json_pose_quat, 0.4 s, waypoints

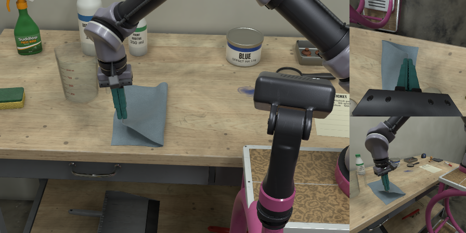R 456 494 982, 0 -9 -100, -7 99 -9, 1. Camera -622 314 1809, 79 3 -61, 5 -100 1
{"arm": {"position": [0.456, 0.494, 0.982], "rotation": [0.001, -0.036, 0.998, -0.044], "gripper": 0.001}}

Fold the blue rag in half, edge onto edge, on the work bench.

{"arm": {"position": [0.446, 0.506, 0.950], "rotation": [0.000, -0.036, 0.998, -0.044], "gripper": 0.000}}
